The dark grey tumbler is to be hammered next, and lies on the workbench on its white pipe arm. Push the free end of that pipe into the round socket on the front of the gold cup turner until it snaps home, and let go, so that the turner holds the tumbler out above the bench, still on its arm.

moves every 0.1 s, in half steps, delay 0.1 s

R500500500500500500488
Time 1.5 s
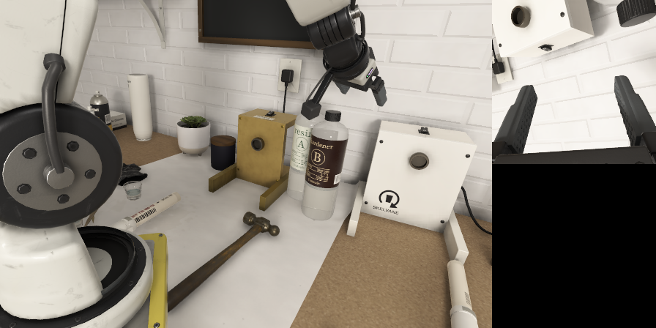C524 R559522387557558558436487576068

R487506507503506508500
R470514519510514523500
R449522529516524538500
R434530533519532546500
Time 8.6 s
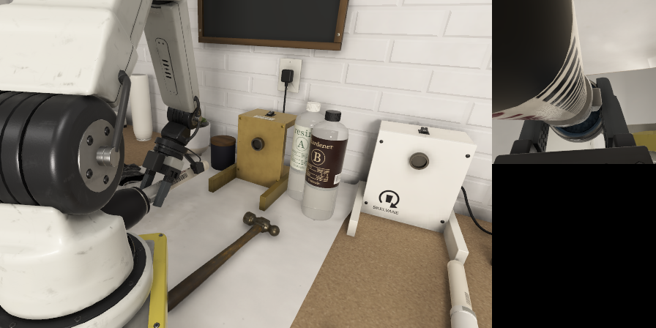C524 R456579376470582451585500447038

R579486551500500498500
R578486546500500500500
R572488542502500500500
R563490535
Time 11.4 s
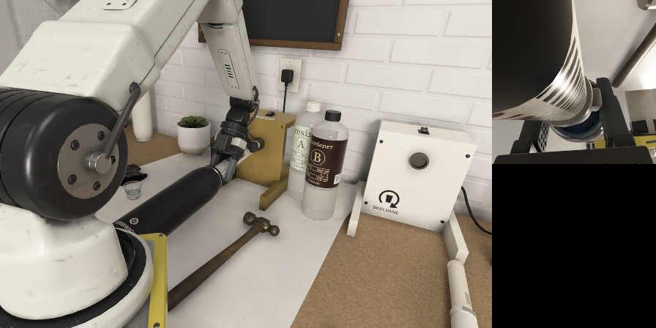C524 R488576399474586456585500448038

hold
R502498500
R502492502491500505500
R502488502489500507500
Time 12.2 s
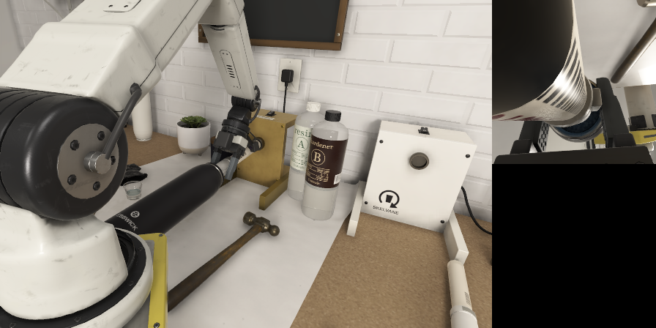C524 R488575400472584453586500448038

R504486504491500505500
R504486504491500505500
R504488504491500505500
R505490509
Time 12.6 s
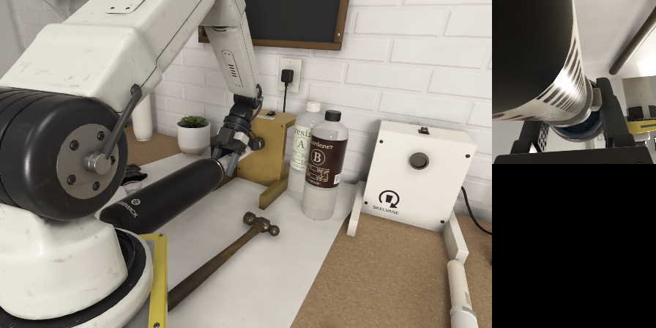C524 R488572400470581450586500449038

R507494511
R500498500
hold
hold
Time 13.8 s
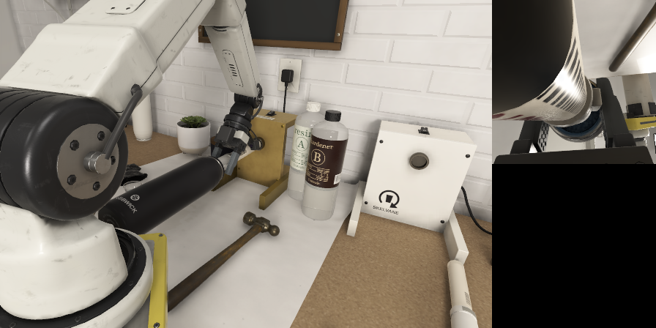C524 R488572400469580449586500449038

hold
hold
R494502497500502500500
R489508493504504496500
R487512491507504495500
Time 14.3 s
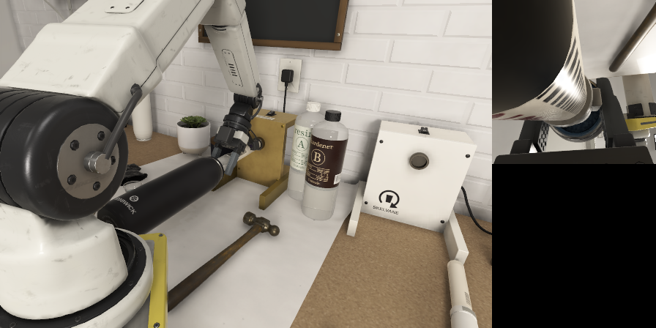C524 R488572399470581450585500448038

R491514489506502497500
R496508496
hold
hold
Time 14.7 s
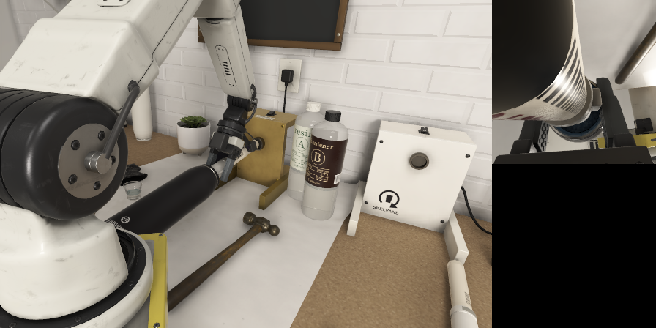C524 R486575398472586457584500446038

R500498500
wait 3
R502498502
R506498505
R505496507
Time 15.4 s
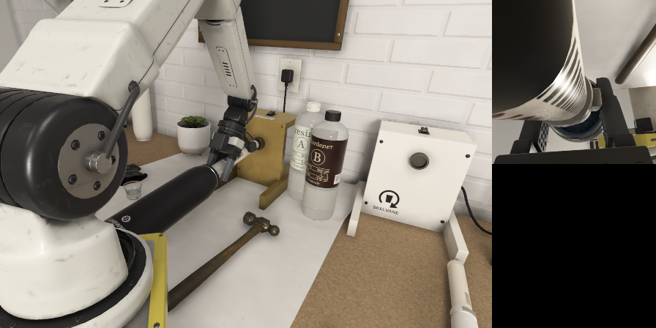C524 R486575398472585456584500446038

R505496509
R505496507
R503498506
R504498504498498502500
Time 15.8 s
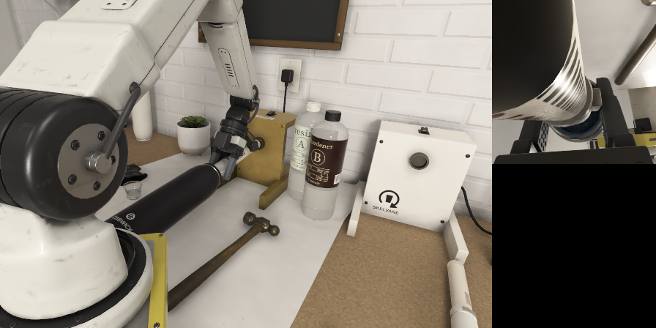C524 R487575400472585456584500446038

R502500502
R500500500
R500502500
R500502500
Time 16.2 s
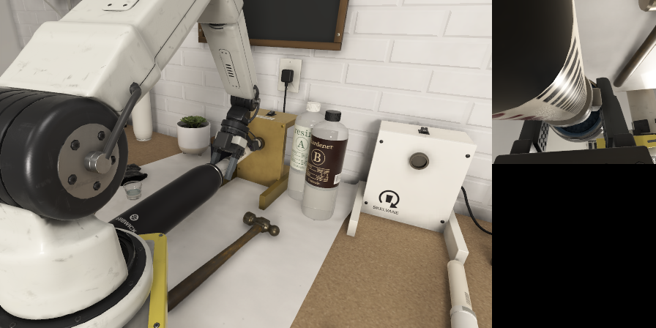C524 R488576401473586457585500447038

R500504500
hold
hold
R500494500491500505500
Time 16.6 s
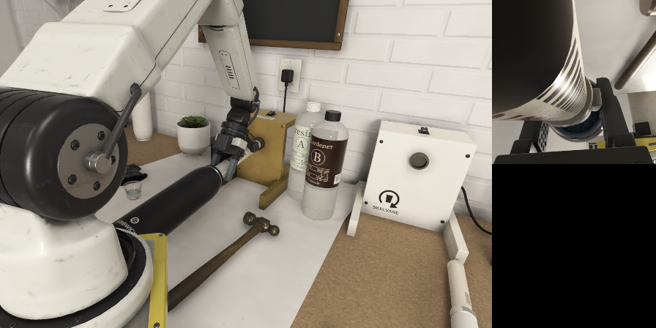C524 R488577401473586457585500447038

R502492502489500505500
R502488502489500507500
R500488500489500507500
R500486500489500507500
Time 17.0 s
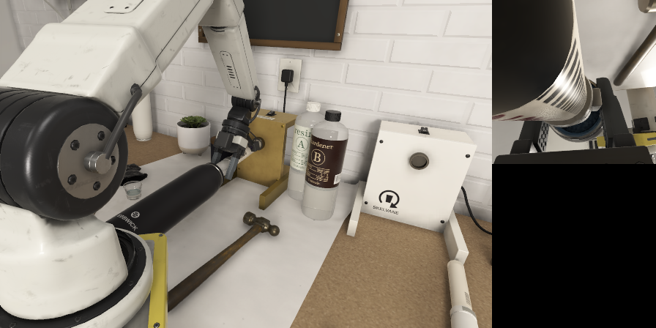C524 R488575401472585455585500447038

R502486500489500507500
R502486502491500507500
R502488502491500505500
R502488502491500505500
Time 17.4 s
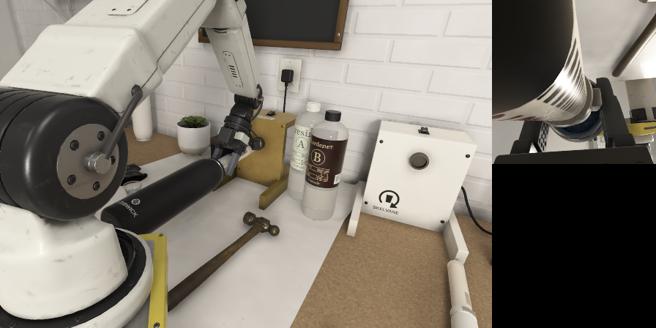C524 R488573402469582451585500447038

R502492502
R504494504
R503496506
R505496509
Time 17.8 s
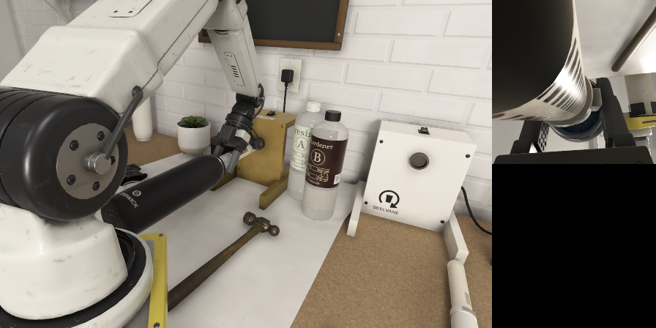C524 R489572402468580449585500447038

R505496511
R500498500
hold
R500498500
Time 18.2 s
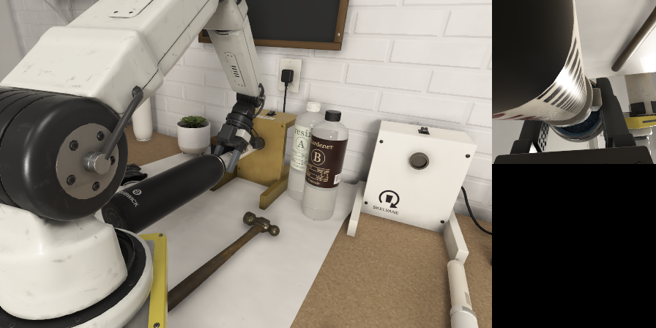C524 R489572402468580449585500447038

hold
hold
hold
R498498498
hold
R498498496
hold
R496498496
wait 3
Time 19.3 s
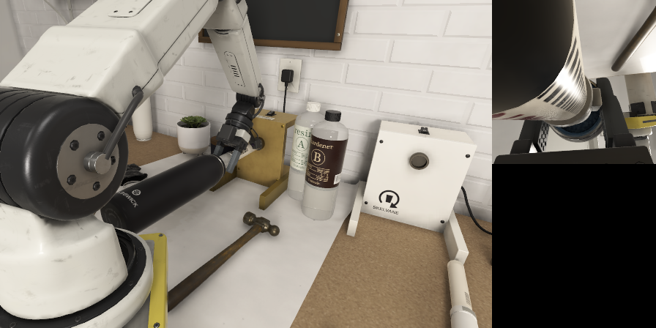C524 R489572402468580449585500447038

R500498500
hold
hold
hold
R500500500500500500518
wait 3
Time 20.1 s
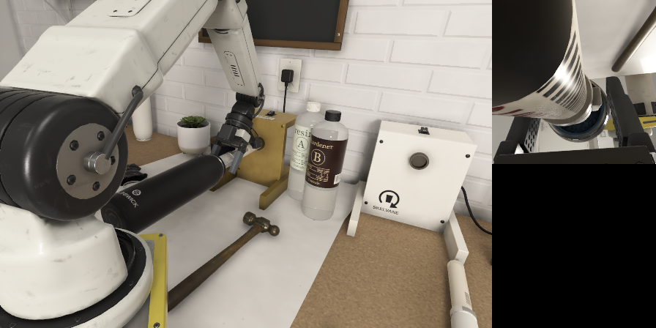C524 R489571402468580450585500447056

R500498500
R498488498
R498472496
R498454498
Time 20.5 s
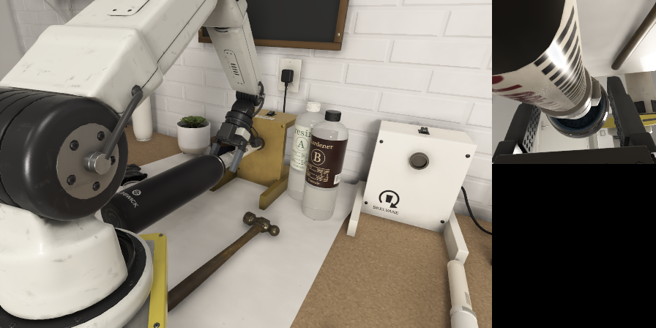C524 R488570402468580449585500447056

R498442498
R495430491
R490424483
R482428476
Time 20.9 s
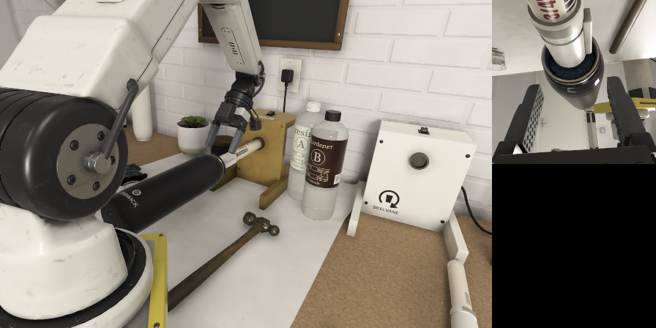C524 R488556401468580449585500447056

R479436470500500500500
R481448470
R484460476
R490478485
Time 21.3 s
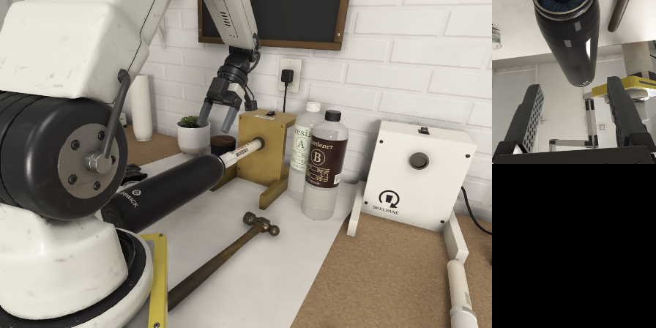C524 R484544395468580450585500447056

hold
hold
hold
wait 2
R502500502
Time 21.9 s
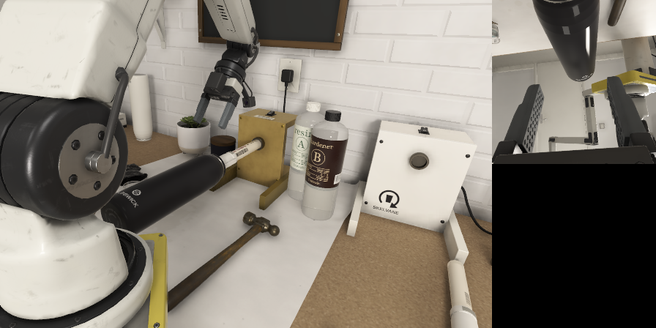C524 R483542393468580450585500447056

hold
hold
hold
hold
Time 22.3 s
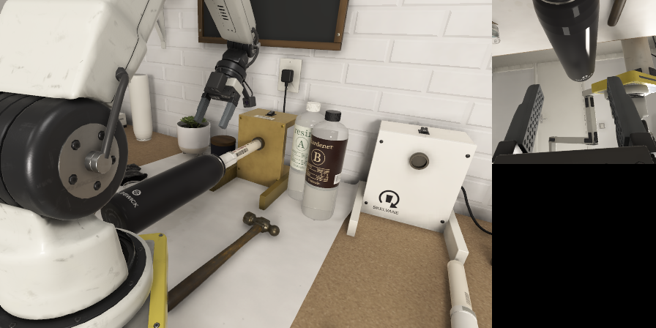C524 R483542393468580449585500447056

hold
hold
hold
hold
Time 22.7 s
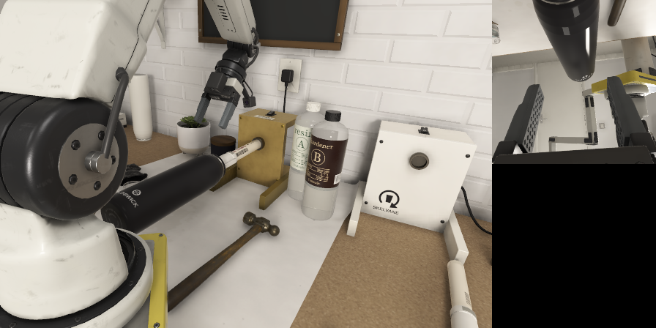C524 R483542393468580449585500447056

hold
hold
hold
hold
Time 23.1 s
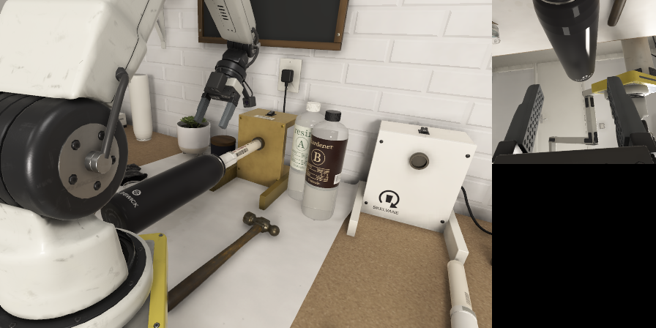C524 R483542393468580449585500447056

done
